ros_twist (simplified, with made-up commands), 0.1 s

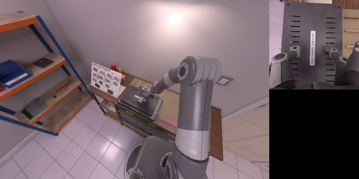R 492 374 959, 2 50 -87, 100 -4 1, 70, tips 0 -49 176, 30 126 155, 0 44 178, -30 126 156. Base. Head 28 52. Camera 7 192 1742, 54 29 -79, 47 -88 0

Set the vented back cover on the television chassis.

twist: {linear: {x: 0.005, y: -0.002, z: -0.003}, angular: {x: 0.00, y: 0.00, z: 0.00}}
gripper: {position: 0.056}
thumb: {thumb_x: 0.000, thumb_y: 0.000, thumb_z: 0.000}
index: {index_x: 0.000, index_y: 0.000, index_z: 0.000}
middle: {middle_x: 0.000, middle_y: 0.000, middle_z: 0.000}
ring: {ring_x: 0.000, ring_y: 0.000, ring_z: 0.000}
cmd_vel: {linear: {x: 0.000, y: 0.000}, angular: {z: 0.00}}
head: {pan: 0.00, tilt: 0.00}
